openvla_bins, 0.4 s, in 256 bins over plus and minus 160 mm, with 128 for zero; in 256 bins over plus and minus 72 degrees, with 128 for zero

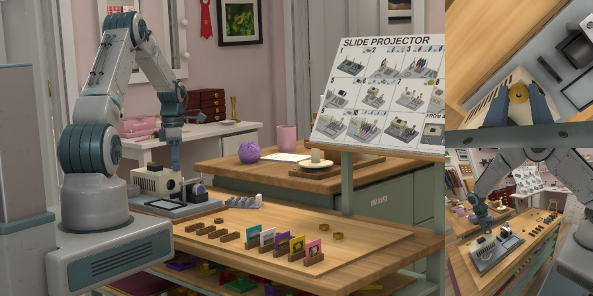R -142 53 1997, 5 98 17, 7 16 -98, 25. Base. Camera 505, -5 -98 -17

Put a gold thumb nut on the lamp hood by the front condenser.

128 128 128 132 210 142 92 128 128 128
